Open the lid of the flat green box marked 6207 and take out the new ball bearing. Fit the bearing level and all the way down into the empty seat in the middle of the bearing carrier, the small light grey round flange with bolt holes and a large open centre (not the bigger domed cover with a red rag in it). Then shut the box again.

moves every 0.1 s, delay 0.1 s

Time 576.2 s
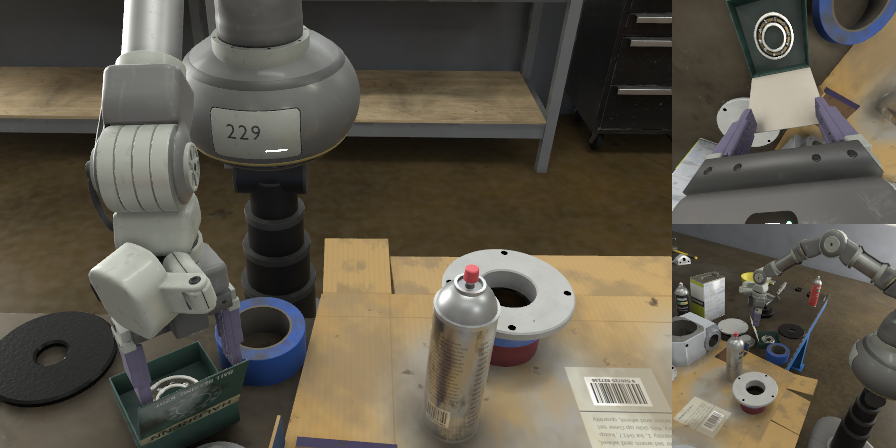C535 R468627361504600494584500555083e464517433

R473520543501500500500
R478534536502500501500
R485545525503500502500
R492546514504500502500
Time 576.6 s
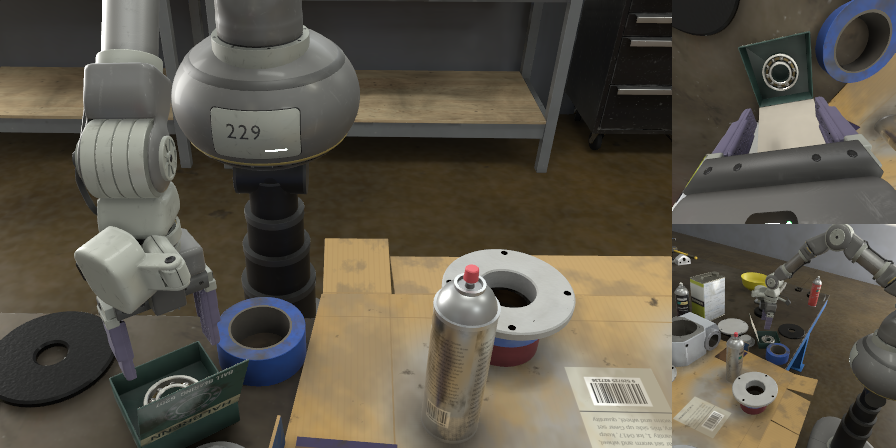C535 R459635375503600495583500555083e459516434

R495539508503500502500
R497524504
hold
hold
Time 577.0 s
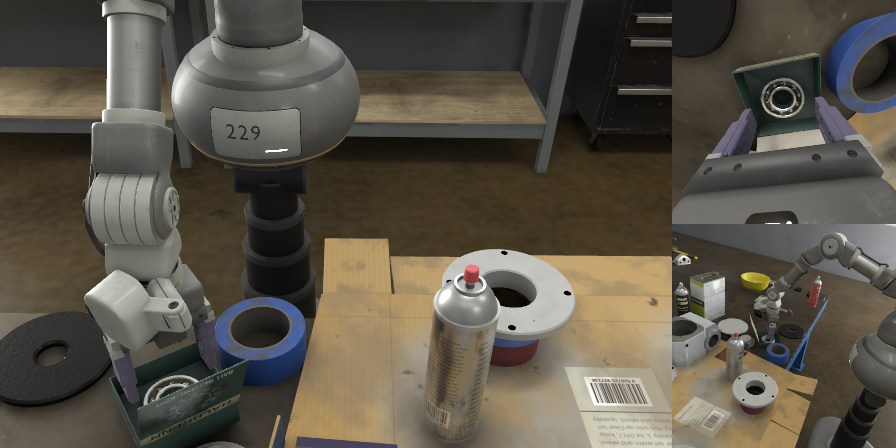C535 R457648377501600499584500555083e459524431

hold
hold
hold
R500509501
R499518501
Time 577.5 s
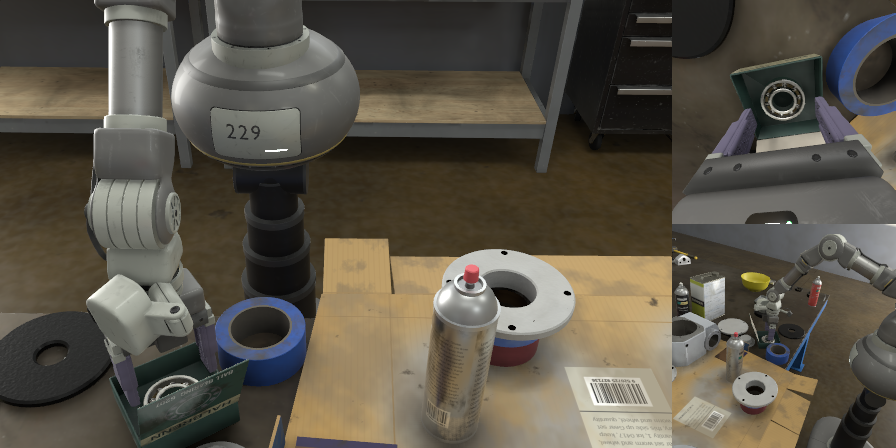C535 R458649377501600498583500555083e460524431

R499525501
R500523500
R500515501
hold
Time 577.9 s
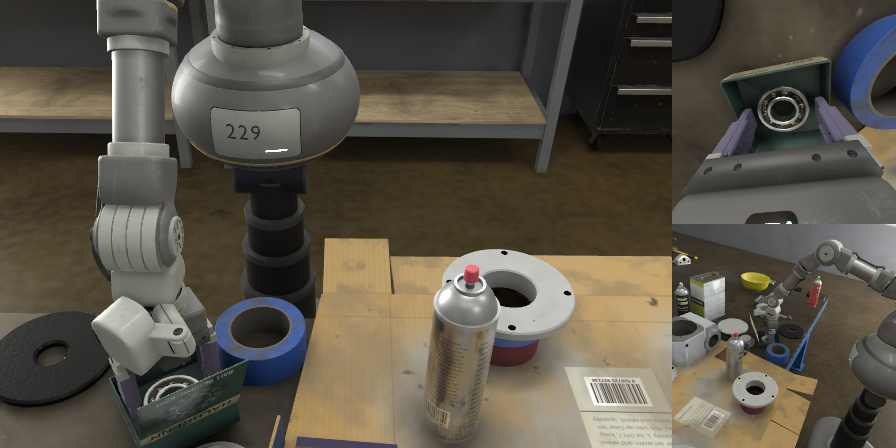C535 R457657378501600499583500555083e459530429

hold
R500499500500500500472
hold
hold
hold
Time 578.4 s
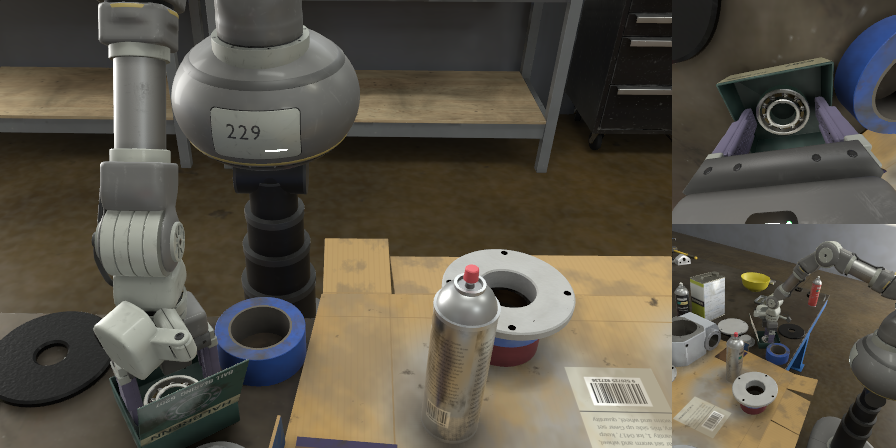C535 R457657378501600499583500555083e459531429

hold
hold
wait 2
R500486500
R500470500
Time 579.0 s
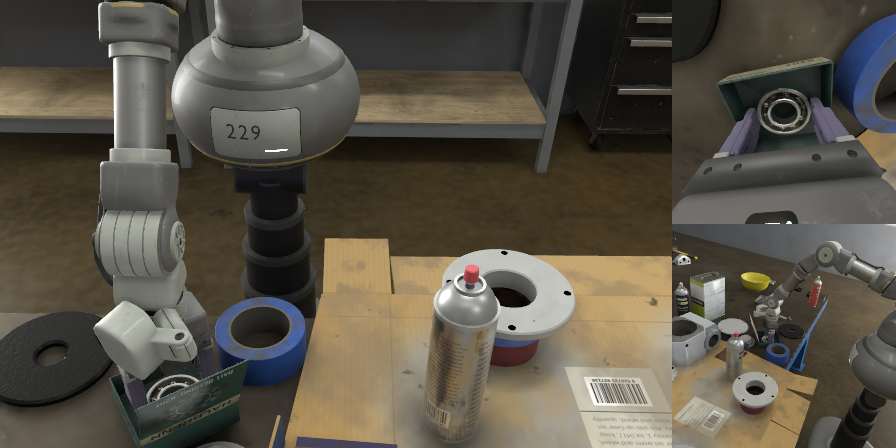C535 R457657378501600499583500555071e459530429

R500452500
R502442502
R511441505
R524446509501501500500
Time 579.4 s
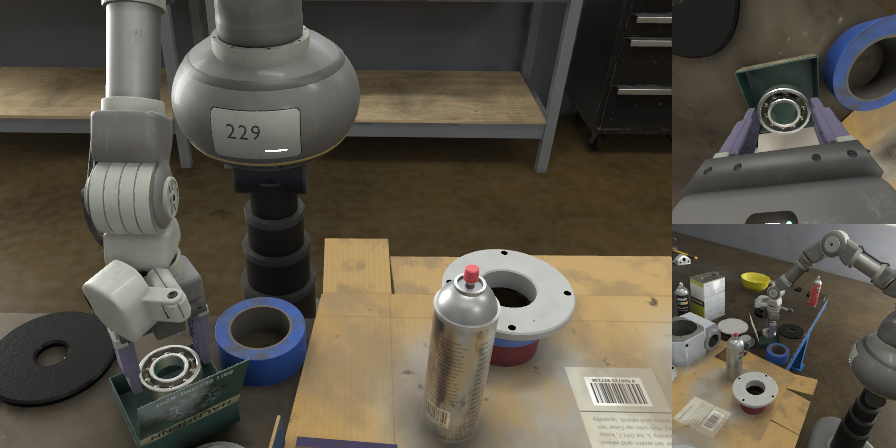C535 R458639378501600498584500555071e460516434

R542463516501502500500
R555480520501503501500
R563493524501503501500
R565497524501503501500
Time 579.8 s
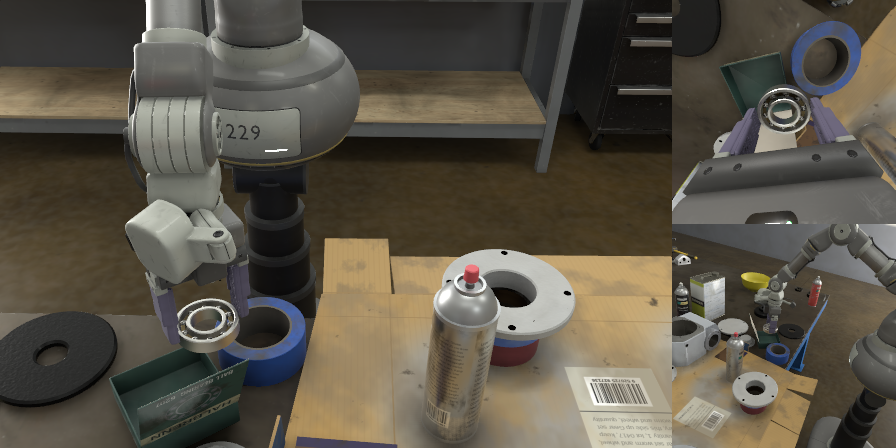C535 R475630384500600499585501553071e471505438

R564498525502503500500
R564498525501503500500
R564498525501503500500
R565498525501503500500
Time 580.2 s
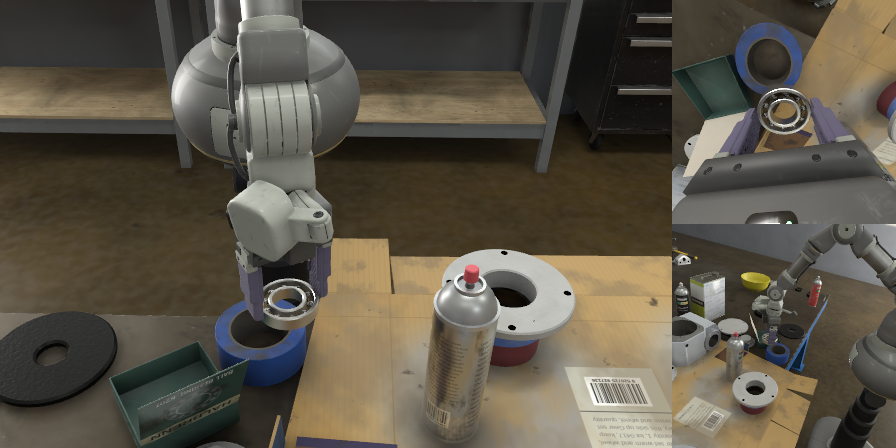C535 R497629393500600500587500549071e486502442

R565497524501503500500
R564498523501503500500
R565498521501503500500
R566498519501503500500
